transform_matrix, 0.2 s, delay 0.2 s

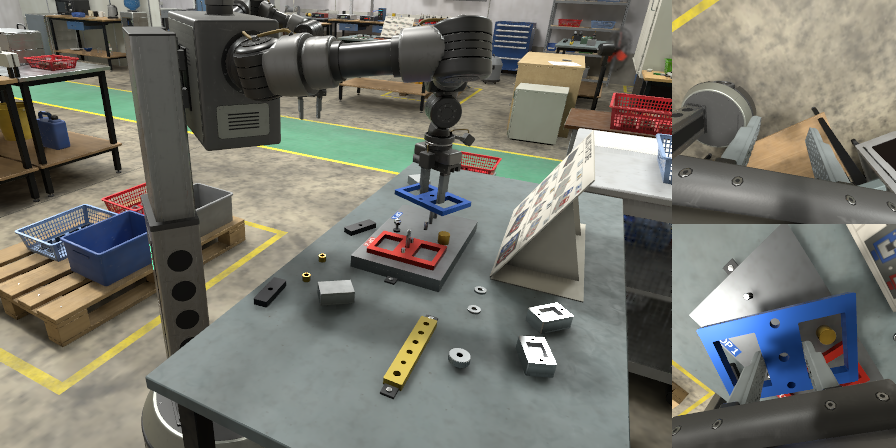R 464 -334 977, 0 0 -100, 20 -98 0, 44. L 460 430 1001, 0 0 -100, 100 -5 0, 55. Base. Camera -235 -1216 1422, 40 81 -44, 90 -43 3
right matrix: 0.980 0.198 -0.002 0.464 0.198 -0.980 -0.003 -0.334 -0.003 0.003 -1.000 0.977; gripper: 0.044
left matrix: 0.048 0.999 -0.001 0.460 0.999 -0.048 0.001 0.430 0.001 -0.001 -1.000 1.001; gripper: 0.055
base: 0.000 0.000 0.000

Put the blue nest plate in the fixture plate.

right matrix: 0.877 0.481 -0.003 0.484 0.481 -0.877 -0.004 -0.313 -0.004 0.002 -1.000 0.976; gripper: 0.035
left matrix: 0.048 0.999 -0.001 0.459 0.999 -0.048 0.001 0.430 0.001 -0.001 -1.000 1.001
base: 0.000 0.000 0.001
